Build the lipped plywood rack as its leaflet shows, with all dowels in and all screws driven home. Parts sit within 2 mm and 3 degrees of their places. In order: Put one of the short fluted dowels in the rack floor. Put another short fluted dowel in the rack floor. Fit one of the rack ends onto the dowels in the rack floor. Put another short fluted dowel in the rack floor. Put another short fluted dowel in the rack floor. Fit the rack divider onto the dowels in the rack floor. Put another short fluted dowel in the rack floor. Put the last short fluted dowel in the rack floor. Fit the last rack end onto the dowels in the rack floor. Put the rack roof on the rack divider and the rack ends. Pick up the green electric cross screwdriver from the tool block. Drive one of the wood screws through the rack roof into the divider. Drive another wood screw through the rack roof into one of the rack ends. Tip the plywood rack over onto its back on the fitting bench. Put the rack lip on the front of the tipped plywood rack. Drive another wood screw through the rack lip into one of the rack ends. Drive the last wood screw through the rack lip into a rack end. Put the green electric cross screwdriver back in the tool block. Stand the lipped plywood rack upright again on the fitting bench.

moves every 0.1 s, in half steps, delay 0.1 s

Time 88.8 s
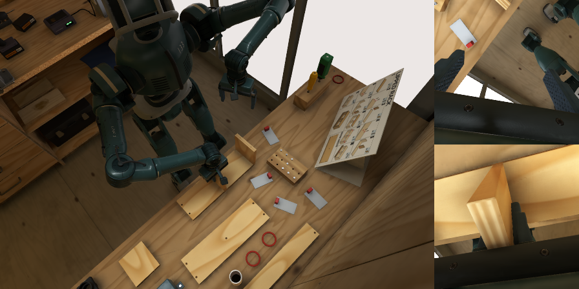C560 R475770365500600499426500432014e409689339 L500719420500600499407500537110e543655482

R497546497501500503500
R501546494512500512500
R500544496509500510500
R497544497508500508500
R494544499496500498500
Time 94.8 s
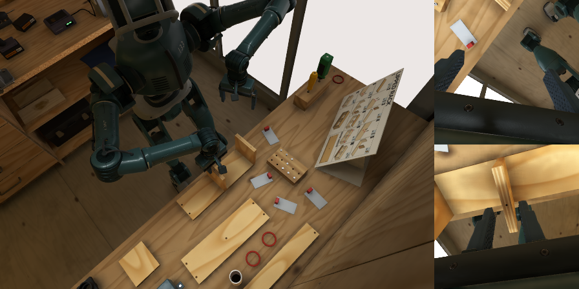C560 R475744365499600500427500432033e406674339 L501719420499600499407500537110e542655481

B506481499
B508476499
B509472499
B510468499
B510466499
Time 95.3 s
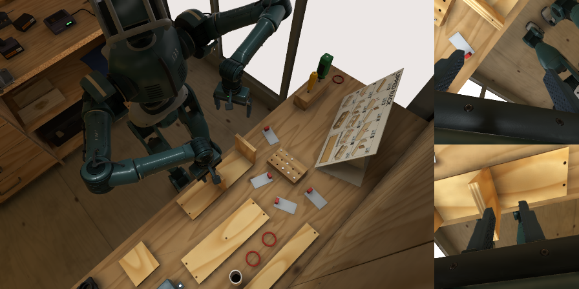C560 R469744355499600500426500432033e400674329 L495719410499600499407500538110e537655471

B511465499
B511464498
B511464498
B511466499
B510468499
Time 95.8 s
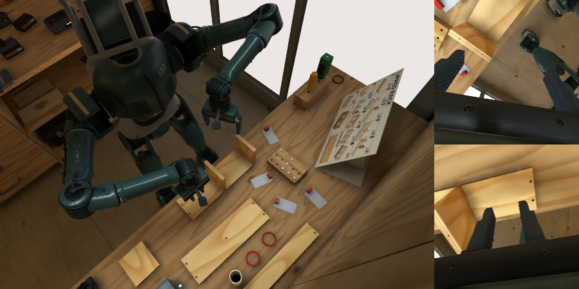C560 R458744337499600500426500433033e389674311 L484720392500600500408500538110e527655453

B509471499
B508475499
B507480499
B505484499
B503489500
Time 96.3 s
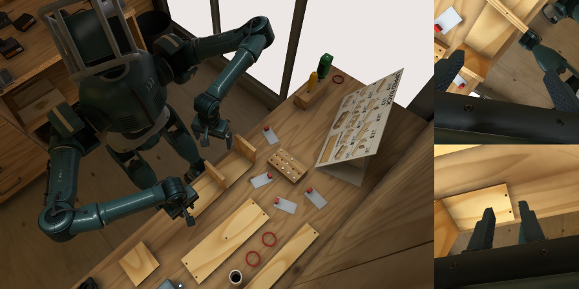C560 R450744323499600500426500433033e381674298 L476719378500600500408500538110e519655439

hold
hold
hold
hold
hold
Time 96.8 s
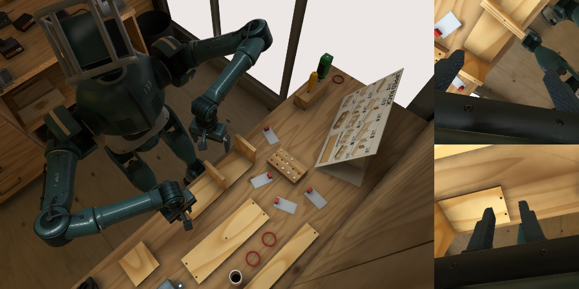C560 R449744321499600500426500433033e380674296 L475720376499600499408500538110e518655437

hold
R500500500
hold
hold
L515508500500494500460
L537518500500486500460
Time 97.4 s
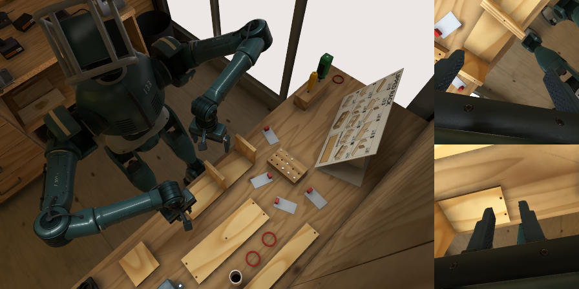C560 R448744321499600500426500433033e380674296 L475720375500600500408500538110e518655437

L558532500500476500460
L576540499500468500460
L590548498500464500460
L600552500500460500460
L602554499500458500460e508528523
